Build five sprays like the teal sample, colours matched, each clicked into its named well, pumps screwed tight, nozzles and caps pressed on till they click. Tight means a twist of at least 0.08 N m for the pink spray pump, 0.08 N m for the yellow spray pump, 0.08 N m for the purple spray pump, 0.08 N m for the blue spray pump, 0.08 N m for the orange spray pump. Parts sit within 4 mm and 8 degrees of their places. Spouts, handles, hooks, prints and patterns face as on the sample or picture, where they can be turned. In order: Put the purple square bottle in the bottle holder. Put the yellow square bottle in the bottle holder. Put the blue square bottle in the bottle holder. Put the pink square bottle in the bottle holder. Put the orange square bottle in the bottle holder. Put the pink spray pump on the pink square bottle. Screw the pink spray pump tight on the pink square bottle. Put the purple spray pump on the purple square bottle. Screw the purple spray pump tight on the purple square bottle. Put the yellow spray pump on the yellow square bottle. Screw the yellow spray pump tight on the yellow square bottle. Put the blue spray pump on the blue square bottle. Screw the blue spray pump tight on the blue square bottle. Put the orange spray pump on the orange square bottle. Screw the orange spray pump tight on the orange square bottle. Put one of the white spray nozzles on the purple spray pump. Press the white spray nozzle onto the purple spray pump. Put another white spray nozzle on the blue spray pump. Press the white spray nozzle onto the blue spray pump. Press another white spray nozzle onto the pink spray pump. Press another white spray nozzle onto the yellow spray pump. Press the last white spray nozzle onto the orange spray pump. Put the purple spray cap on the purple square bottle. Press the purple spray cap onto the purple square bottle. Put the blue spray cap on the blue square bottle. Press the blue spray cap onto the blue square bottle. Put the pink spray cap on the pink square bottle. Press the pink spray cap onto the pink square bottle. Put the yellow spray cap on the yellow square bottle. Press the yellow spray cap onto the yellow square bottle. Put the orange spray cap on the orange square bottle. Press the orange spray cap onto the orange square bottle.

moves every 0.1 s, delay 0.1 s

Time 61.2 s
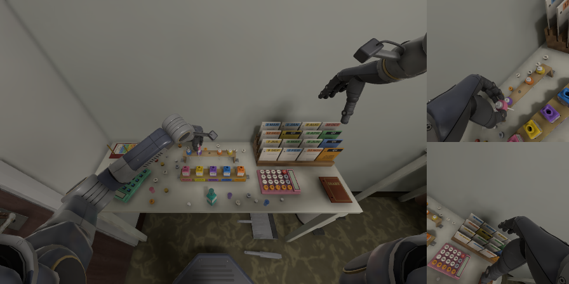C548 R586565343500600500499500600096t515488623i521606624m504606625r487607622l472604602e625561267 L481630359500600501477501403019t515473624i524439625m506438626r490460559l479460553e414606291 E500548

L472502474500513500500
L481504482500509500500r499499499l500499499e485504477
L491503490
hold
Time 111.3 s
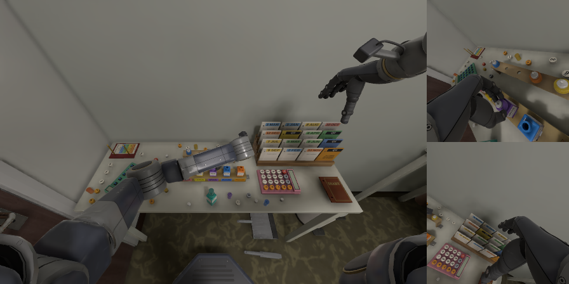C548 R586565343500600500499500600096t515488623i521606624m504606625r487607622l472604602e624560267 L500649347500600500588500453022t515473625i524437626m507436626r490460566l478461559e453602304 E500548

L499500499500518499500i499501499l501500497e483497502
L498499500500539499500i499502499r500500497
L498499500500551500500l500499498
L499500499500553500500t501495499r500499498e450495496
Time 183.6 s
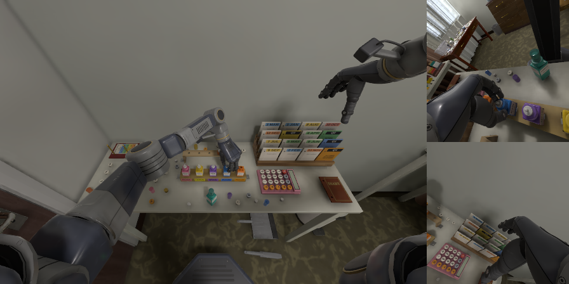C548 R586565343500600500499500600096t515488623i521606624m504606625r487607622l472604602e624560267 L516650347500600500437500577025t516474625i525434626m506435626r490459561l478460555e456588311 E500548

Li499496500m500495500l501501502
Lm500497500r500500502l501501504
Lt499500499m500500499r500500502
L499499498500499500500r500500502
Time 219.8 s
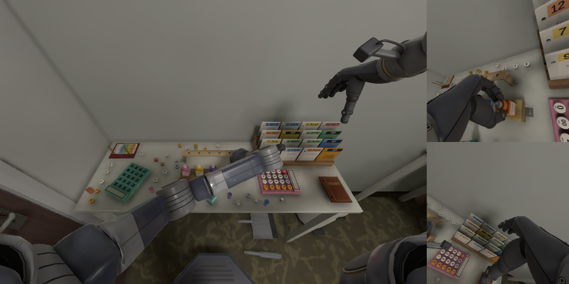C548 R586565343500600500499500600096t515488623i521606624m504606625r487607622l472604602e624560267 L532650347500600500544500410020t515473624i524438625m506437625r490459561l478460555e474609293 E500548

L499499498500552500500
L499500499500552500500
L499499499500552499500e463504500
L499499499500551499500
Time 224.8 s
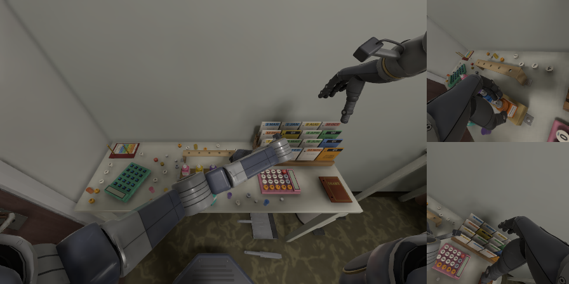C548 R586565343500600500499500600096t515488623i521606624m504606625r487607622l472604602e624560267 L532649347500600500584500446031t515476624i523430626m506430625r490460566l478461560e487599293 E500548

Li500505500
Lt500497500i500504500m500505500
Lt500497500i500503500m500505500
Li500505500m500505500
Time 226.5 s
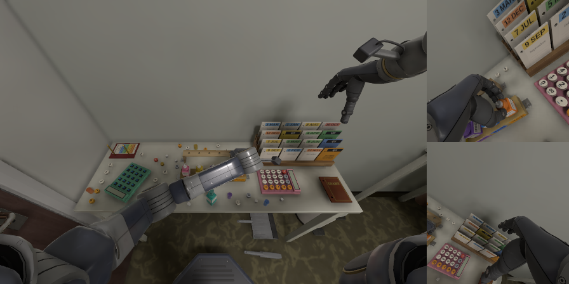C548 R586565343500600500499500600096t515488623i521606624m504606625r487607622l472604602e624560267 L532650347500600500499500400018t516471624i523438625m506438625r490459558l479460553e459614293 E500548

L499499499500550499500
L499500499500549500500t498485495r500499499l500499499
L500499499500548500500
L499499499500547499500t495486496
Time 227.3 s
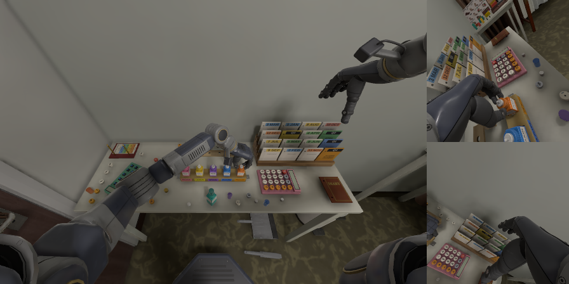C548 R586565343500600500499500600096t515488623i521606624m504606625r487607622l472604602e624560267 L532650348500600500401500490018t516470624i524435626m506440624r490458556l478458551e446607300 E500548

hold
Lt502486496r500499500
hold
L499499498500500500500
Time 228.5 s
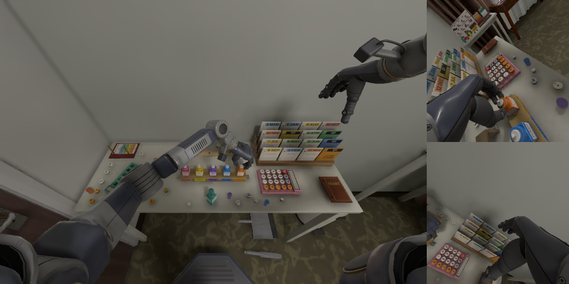C548 R586565343500600500499500600096t515488623i521606624m504606625r487607622l472604602e624560267 L532650348501600500401501511017t515470624i524436626m506440624r490457556l478458551e449604303 E500548

Lt501495499i499504499m500501500
Lt500501500i500499500m500499500
Lt500502500i500498500m500498500
Lt500503500i500497500m500497500
Lt500504500i500496500m500496500
Lt500507500i500494499m500490500r500502503l500501503
Lt500505500r500501503
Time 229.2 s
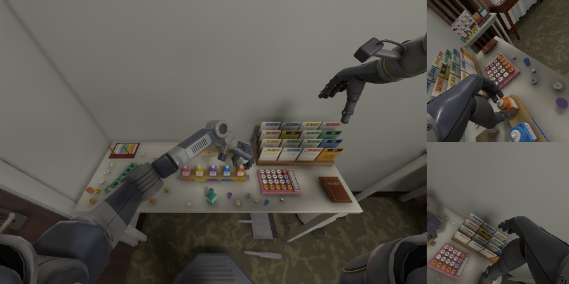C548 R586565343500600500499500600096t515488623i521606624m504606625r487607622l472604602e624560267 L532650348501600500401501511025t514474624i524431626m506436624r490457556l478458551e449604303 E500548

Lm500494501r500502507l501502506
Lt501501500i499500500m500498501r500500504l501500503
L499499499500499500500r500501503l500500503
L499499497499490501500r500500502l500500502
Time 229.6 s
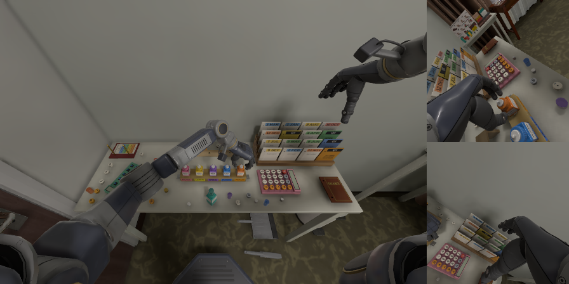C548 R586565343500600500499500600096t515488623i521606624m504606625r487607622l472604602e624560267 L532650348501600500401501511035t515478624i524428625m506429625r490459562l478460556e449604303 E500548

L499499495499477501500r500500502
L499498496500470500500r500500502
L499497497501468499500r500500502l501500501
L499498498501468499500
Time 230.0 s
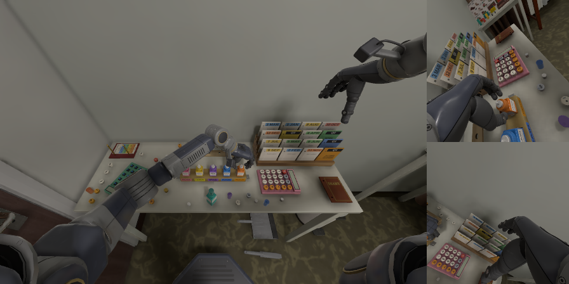C548 R586565343500600500499500600096t515488623i521606624m504606625r487607622l472604602e624560267 L532649347500600500403500476035t515478624i523428625m506429625r490459564l478460558e445608299 E500548

L500498499500469500500r500501501
L500492500500479500500r500501501l500501501
L500486499500491500500
L499488499
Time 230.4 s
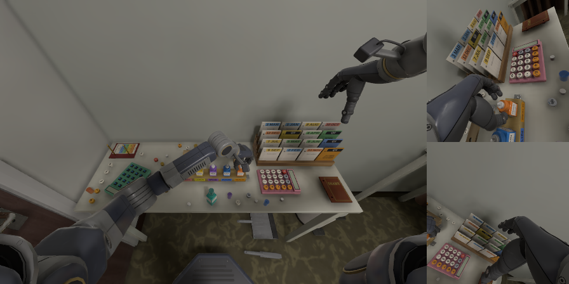C548 R586565343500600500499500600096t515488623i521606624m504606625r487607622l472604602e624560267 L532647347500600500418501443035t515478624i523428625m506429625r490460566l479461559e443613295 E500548

hold
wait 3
Lt500502501i500496501m500502499
Lt500511502i498486502m499514490
Lt500523501i495475501m499526471
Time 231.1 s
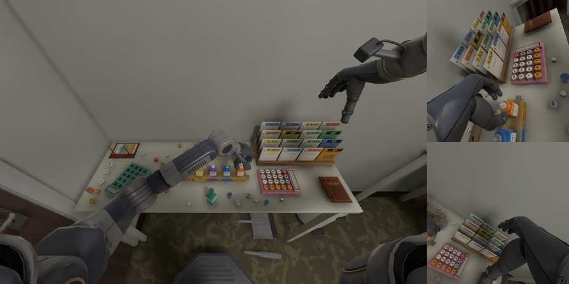C548 R586565343500600500499500600096t515488623i521606624m504606625r487607622l472604602e624560267 L532645347500600500418500442035t515479624i523428625m506429625r490460566l478461560e444612296 E500548

Lt500529499i493472498m500524459
Lt500524497i493480496m501513462
Li496490497m501501479
Lm500501491
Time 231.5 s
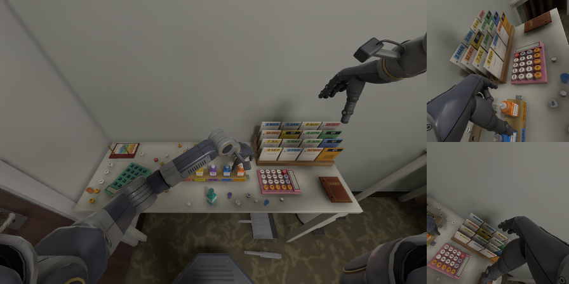C548 R586565343500600500499500600096t515488623i521606624m504606625r487607622l472604602e624560267 L532645347500600500418500442066t515507624i517397625m506456585r490460566l478461560e444612296 E500548

Lm500501496
hold
L498499499t500494502i500502501
L490495494500503500500t500485502i500511502e490499500
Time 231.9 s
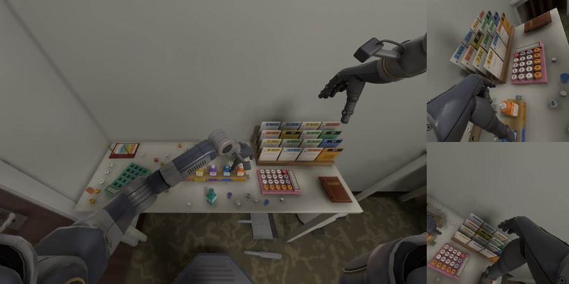C548 R586565343500600500499500600096t515488623i521606624m504606625r487607622l472604602e624560267 L532645347500600500418500442072t515512623i515394624m506457575r490460566l478461560e444612296 E500548

L479491487500506500500t500485500i500511501
L468492481500509500500t500489499i500513500
L460497477500511500500t500493494i500511492
L457499475500511500500t501491488i500513485
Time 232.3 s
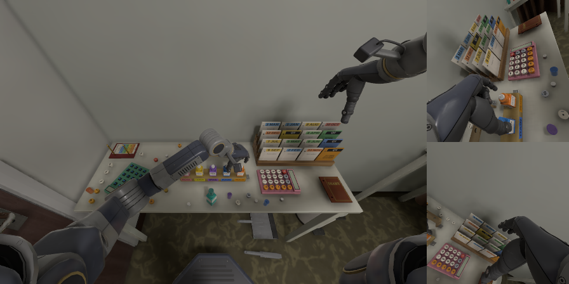C548 R586565343500600500499500600096t515488623i521606624m504606625r487607622l472604602e624560267 L524643342500600500414500449050t515497624i515407625m506457574r490460566l478461560e436614293 E500548

L457500474499511500500t501489484i501511484
L457500475499512500500t501490487i501510489e474510473
L457500475499512501500t501488493i502510496
L457500475499511501500t501490497i501509499
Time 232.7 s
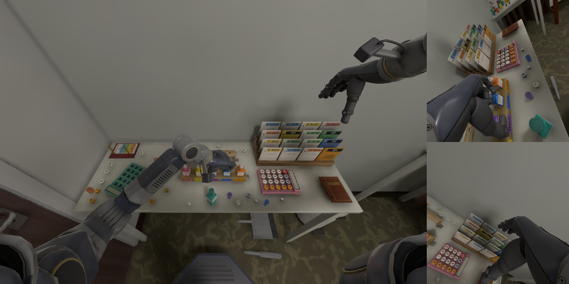C548 R586565343500600500499500600096t515488623i521606624m504606625r487607622l472604602e624560267 L506642332501600500407501464030t516485609i516423609m506457574r490460566l478461560e424620280 E500548

L457500474499511500500t500495499
L457502474500512500500i500503500
L458505475500512501500t500501500
L464517479499512501500e494505470
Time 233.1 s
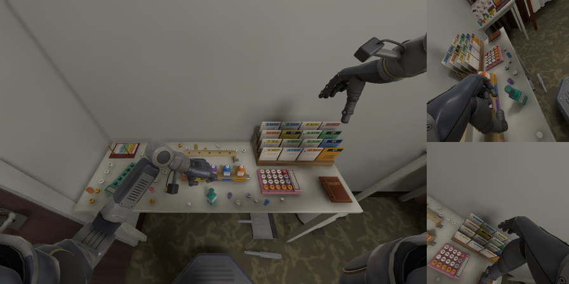C548 R586565343500600500499500600096t515488623i521606624m504606625r487607622l472604602e624560267 L488643321501600501402501481017t517476606i517432608m506457574r490460566l478461560e418625265 E500548

L473532484499512501500i500502500e499506472
L482542490499511501500t500497499i501504499m500500499r500500499l501500499e504506478
L489546494499511501500t500499500i500501500m500499500r500499500l501500500e505505487
L495540496500509500500t500497500i500499500r500499500e504503494
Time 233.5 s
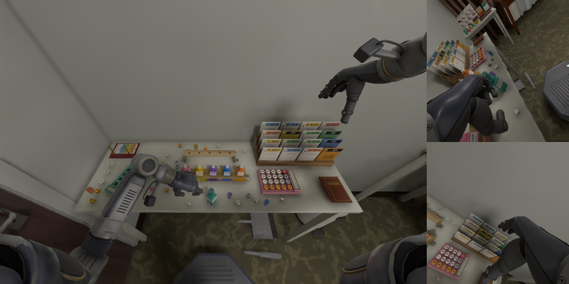C548 R586565344500600500499500600096t515488623i521606624m504606625r487607622l472604602e625560267 L476655314501600500400501498016t517476606i517434608m506457574r490460566l478461559e418628252 E500548

L498530498500506500500m500500501r500500501
L498516499500503500500
L499505499
hold
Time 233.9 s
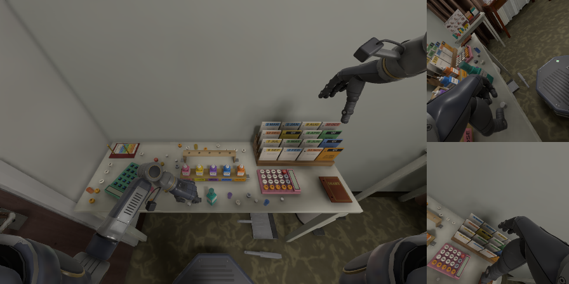C548 R586565344500600500499500600096t515488623i521606624m504606625r487607622l472604602e624560267 L474668313500600499400500508014t517474606i517433608m506456574r490460566l479461559e419629250 E500548

hold
L500507499t501495500i501505500
L500514499500501501500
L499513499i500505500
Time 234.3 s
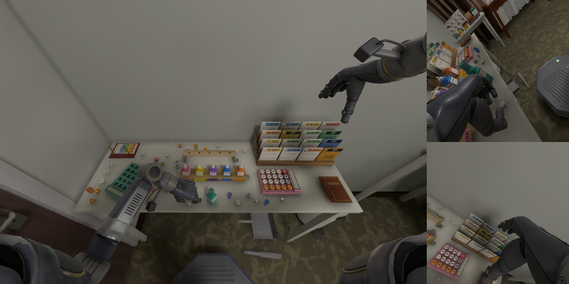C548 R586565344500600500499500600096t515488623i521606624m504606625r487607622l472604602e624560267 L474670313500600500400500508013t517473606i518433608m506457575r490460567l479461560e420629250 E500548

L499509499t500498500i500505500
Li500505500
L499501499t500499500i501505500
Lt500497500i501505500
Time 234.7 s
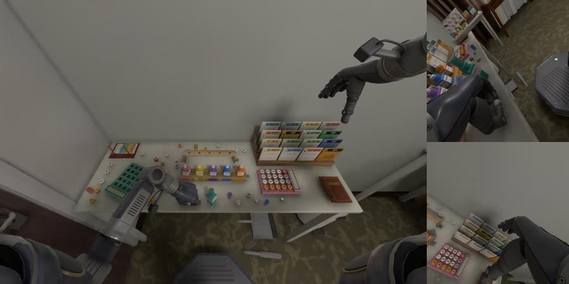C548 R586565344500600500499500600096t515488623i521606624m504606625r487607622l472604602e624560267 L474674313500600500400500509005t518468606i518439608m506457574r490460567l479461560e420630249 E500548

Lt500496500i501505500
Lt500499499i500502499m500500499r500500499
L499499499t500498498i500503497m500500497r500500497l500500498
L499494499
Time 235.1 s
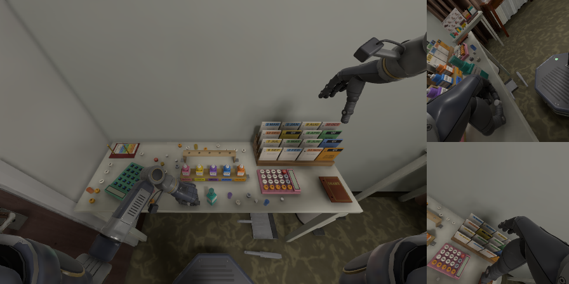C548 R586565344500600500499500600096t515488623i521606624m504606625r487607622l472604602e624560267 L474674313500600500400500509002t517467607i519443609m506457574r490460566l479461560e420630249 E500548

L500485499500498500500t501496498i501504498m500500497r500500497l501500497
L501469501501492500500m500500497r500500497
L503456504501485500500m500500497r500500497l501499497
L507451508500482499500
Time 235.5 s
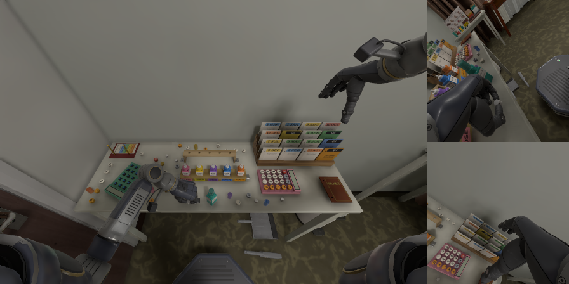C548 R586565344500600500499500600096t515488623i521606624m504606625r487607622l472604602e624560267 L474669313499600500400499506002t518466606i519443608m506457571r490460563l479461557e420630249 E500548

L511454514500482500500t500497499m500500497r500499497
L518464523499482500500m500500497l500499498
L524475532500482500500
L528486537500481499500e500486541
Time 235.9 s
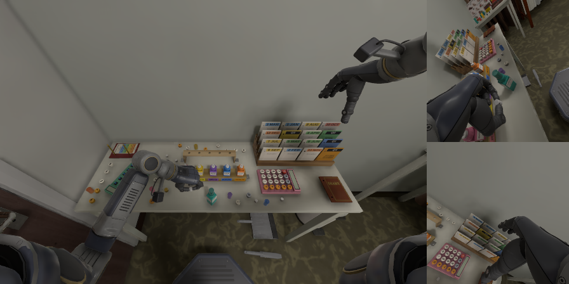C548 R586565344500600500499500600096t515488623i521606624m504606625r487607622l472604602e624560268 L478649319499600500402499480002t518466606i519443608m506457568r490460560l479460554e418627258 E500548

L530495539500481499500m500499499r499499499
L531499540501481500500
L530501539501482500500
L523503531501486500500
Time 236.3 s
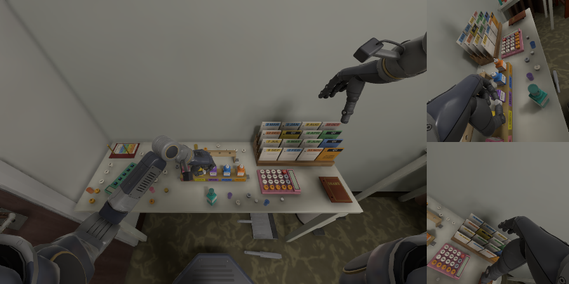C548 R586565343500600500499500600096t515488623i521606624m504606625r487607622l472604602e624560267 L493644338499600499413499450002t518466606i519443608m506456565r490459559l479459553e421622275 E500548

L514504520501490500500
L506503510
hold
hold
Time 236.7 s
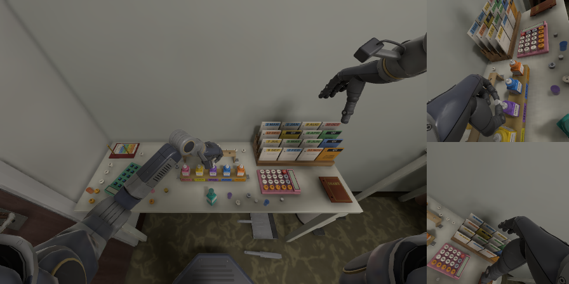C548 R586565343500600500499500600096t515488623i521606624m504606625r487607622l472604602e624560267 L500645348499600499422499438002t518466606i519443608m506456565r490459559l479459553e425619283 E500548

hold
hold
hold
L499500499
L499501499
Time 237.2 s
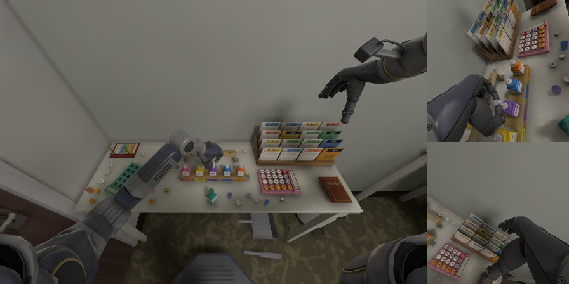C548 R586565343500600500499500600096t515488623i521606624m504606625r487607622l472604602e624560267 L500645348499600500422499438002t518466606i519443608m506456565r490459559l479459553e426619283 E500548

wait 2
L499499499
hold
L499500499501499498500
L498501499502499497500
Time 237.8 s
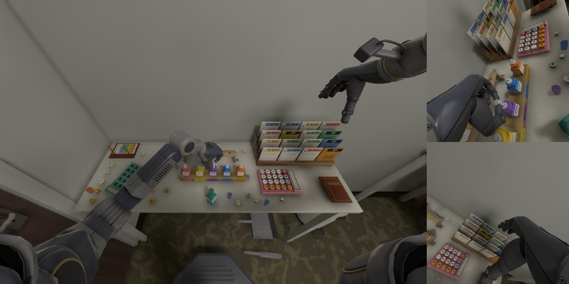C548 R586565343500600500499500600096t515488623i521606624m504606625r487607622l472604602e624560267 L500646348499600500422499438002t518466606i519443608m506456565r490459559l479459553e426619283 E500548

L498502498502500497500
L499502498
L499502499500500499500
hold
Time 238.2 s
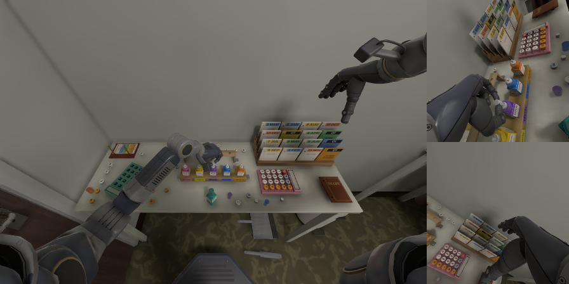C548 R586565343500600500499500600096t515488623i521606624m504606625r487607622l472604602e624560267 L500646348503600502422504437002t518466606i519443608m506456565r490459559l479459553e425621280 E500548

hold
hold
Lt500499500i500503499
Lt500500499i500501500
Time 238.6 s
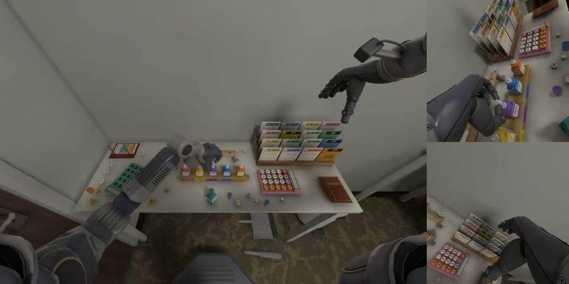C548 R586565343500600500499500600096t515488623i521606624m504606625r487607622l472604602e624560267 L500647348504600502422504437002t518466606i519443608m506456565r490459559l479459553e425621280 E500548

Lt500502500i500498500
Lt500503500i500497500
Lt500504500i500496499
Lt499508500i499491499m500500502r500500502l500500502
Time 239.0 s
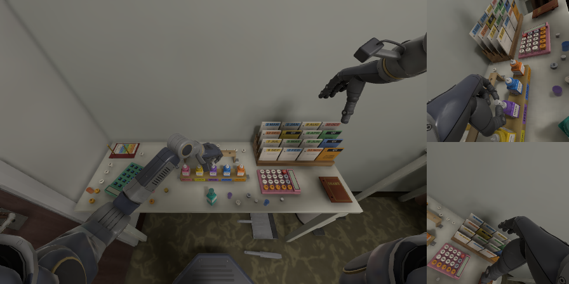C548 R586565343500600500499500600096t515488623i521606624m504606625r487607622l472604602e624560267 L500647348504600502422504437006t518469606i519440608m506456565r490459559l479459553e425621280 E500548

Lt500505500m500501505r500501504l500502503
Li499495500m500500506r500501504l501502503
Lm500500506r500501505l501502503
Lt500499500m500500504r500500502
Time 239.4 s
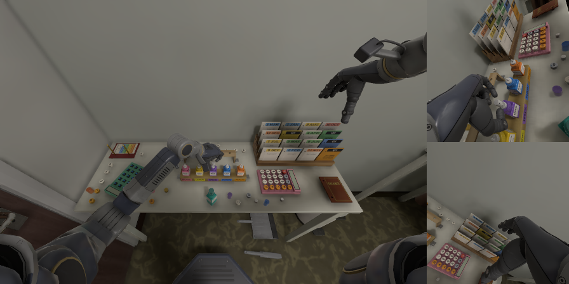C548 R586565343500600500499500600096t515488623i521606624m504606625r487607622l472604602e624560267 L500647348504600502422504437015t518474606i518432608m506456570r490460562l479461556e425621280 E500548

L499495499r500500502l500500502
L499487499r500500502
L499486499m500500501l500500501
Ll500500501
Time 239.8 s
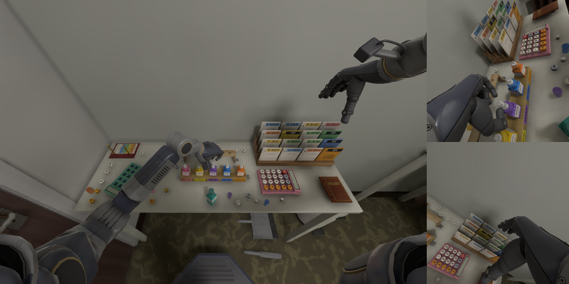C548 R586565343500600500499500600096t515488623i521606624m504606625r487607622l472604602e624560267 L500644348504600502422504437014t518474606i517433608m506456573r490460565l479461558e425620280 E500548

L499498499
hold
hold
L506501504502500508500
L512502508504500514500
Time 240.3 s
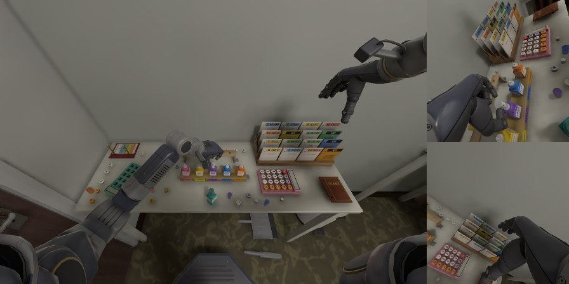C548 R586565343500600500499500600096t515488623i521606624m504606625r487607622l472604602e624560267 L500643348502600502422503437014t518473606i517433608m506456574r490460566l478461559e425620281 E500548

L510502506503500510500
L503503501
L499505498499500502500
L497508498497500503500e501495506
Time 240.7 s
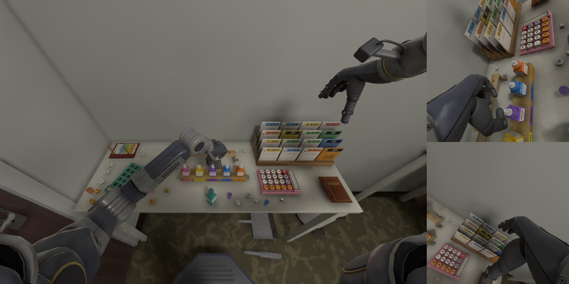C548 R586565343500600500499500600096t515488623i521606624m504606625r487607622l472604602e624560267 L503644350489599505422495437014t518473606i517433608m506456574r490460566l478461559e428616288 E500548

L497510499497500504500
L497512499496499505500
L498514498496499504500t500502503
L497515499497500503500t500503504
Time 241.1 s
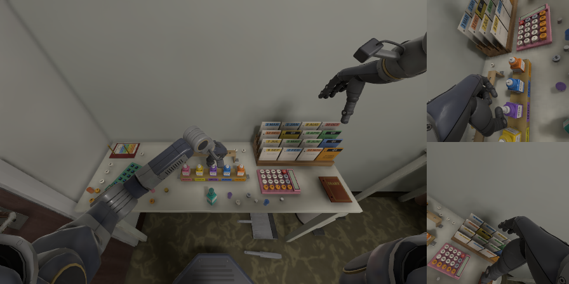C548 R586565344500600500499500600096t515488623i521606624m504606625r487607622l472604602e624561268 L503647351483599500424487437012t517472603i517433608m506456574r490460566l478461559e430614292 E500548

L497517499498500503500
L497516499498500502500t500504505
L497515499499500500500
L497514499501500498500t500505507
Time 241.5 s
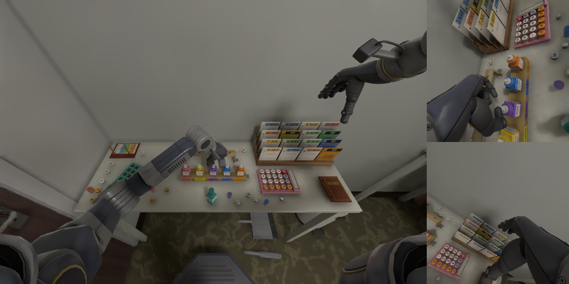C548 R586565344500600500499500600096t515488623i521606624m504606625r487607622l472604602e624561269 L503648351480598497424483437012t517472602i517433608m506456574r490460566l478461559e431613294 E500548

L498508500504501495500
L499502500506501492500
L499493500508501490500t500505507
L500486500508501491500t500505507
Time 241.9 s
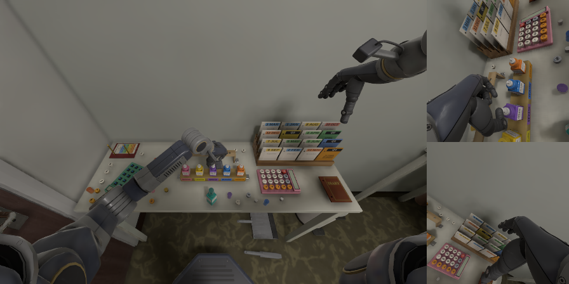C548 R586565344500600500499500600096t515488623i521606624m504606625r487607622l472604602e624561268 L503647351489599504422494437014t517474606i517433608m506456574r490460566l478461559e429615290 E500548

L500488499506501494500
L499494498t500498498
Lt500496496
Lt500496496
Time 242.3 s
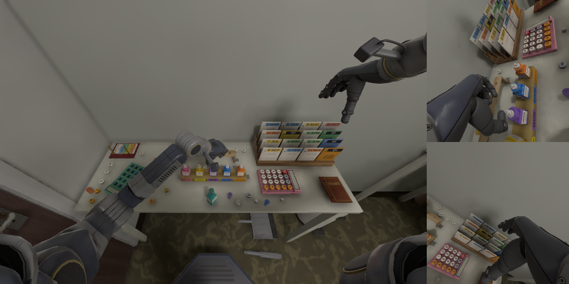C548 R586565343500600500499500600096t515488623i521606624m504606625r487607622l472604602e624560267 L504643351496599511422503438017t517477610i517433608m506456574r490460566l478461559e427618285 E500548

L499499499t500498498
L499495499t500499499
L502491497500498500500
L514493488500492500500
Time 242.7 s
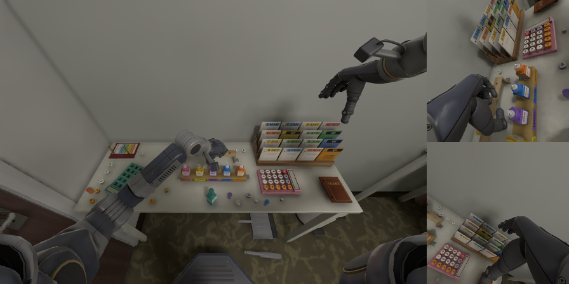C548 R586565343500600500499500600096t515488623i521606624m504606625r487607622l472604602e624560267 L504642351496599511422503438014t517474607i517433608m506456574r490460566l478461559e427618285 E500548

L526497477501486501500
L532500472501483502500e523503505
L533501472501483502500
L532503473501483502500
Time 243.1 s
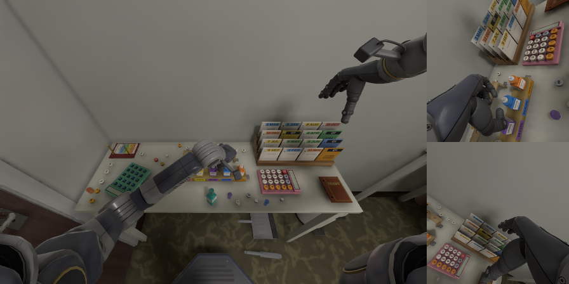C548 R586565343500600500499500600096t515488623i521606624m504606625r487607622l472604602e624560267 L515641342491599510437502423014t517474607i517433608m506456574r490460566l478461559e434619287 E500548

L532505473501483501500
L531507473501482501500
L530509474500482502500
L530513475500483502500
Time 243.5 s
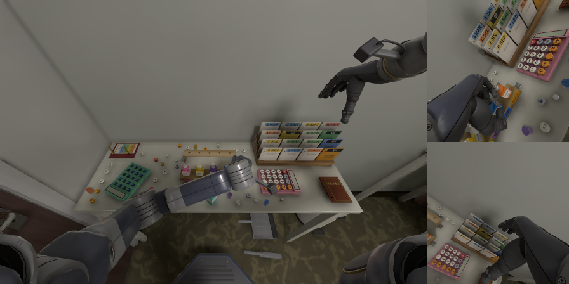C548 R586565343500600500499500600096t515488623i521606624m504606625r487607622l472604602e624560267 L528643331487599509456502410014t517474607i517433608m506456574r490460566l478461559e449619289 E500548

L529517475500483502500
L526523477500482502500
L522528481500482501500e536493493
L517533485500483501500
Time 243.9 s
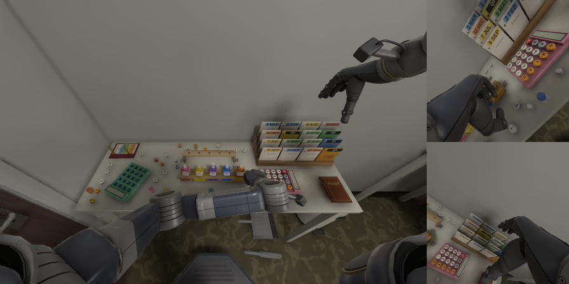C548 R586565343500600500499500600096t515488623i521606624m504606625r487607622l472604602e624560267 L541653320481598504485501401014t517474607i517433608m506456574r490460566l478461559e467616288 E500548

L512535490500484501500
L506531494499487501500
L501523497499491500500
L499512499500496500500
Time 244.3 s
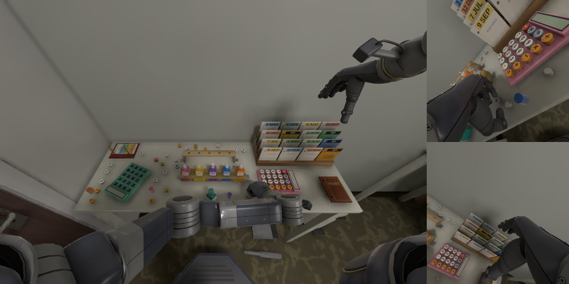C548 R586565343500600500499500600096t515488623i521606624m504606625r487607622l472604602e624560267 L546667316479598498507500400014t517474607i517433608m506456574r490460566l478461559e479614284 E500548

hold
L499499499
hold
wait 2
L499507499t500495500i500505500
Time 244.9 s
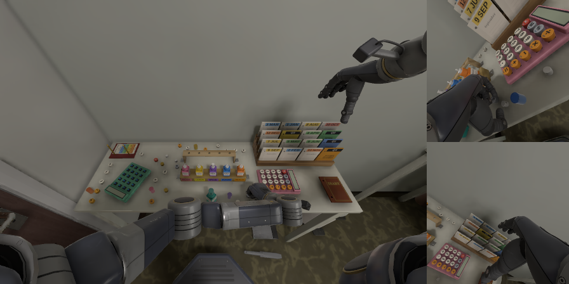C548 R586565343500600500499500600096t515488623i521606624m504606625r487607622l472604602e624560267 L546669316479598498509500400014t517474607i517433608m506456574r490460566l478461559e480614283 E500548

L499513499
L499513499i500505500
L499509499i501505500
Li501505500
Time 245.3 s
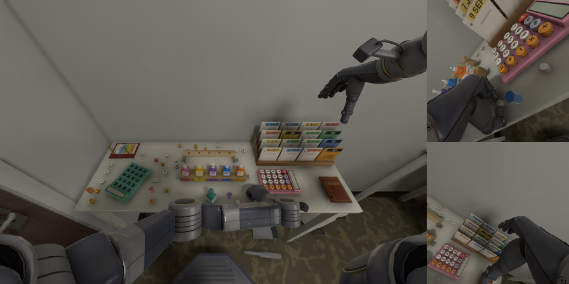C548 R586565343500600500499500600096t515488623i521606624m504606625r487607622l472604602e624560267 L546673316479598498509500400008t517469607i518437608m506456574r490460566l478461559e481615282 E500548

Lt501499500i501505500
Lt500497500i500505500
Lt500496500i500505500
Lt500500499i500501499
